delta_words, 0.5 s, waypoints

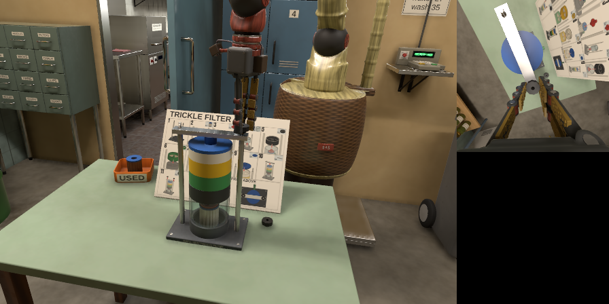R 42 241 737, 0 100 0, 48 0 87, 28. Camera 572, 1 40 92, 100 -4 0

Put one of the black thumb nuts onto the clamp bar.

R left 1 down 3 near 1 cw 63 close 9
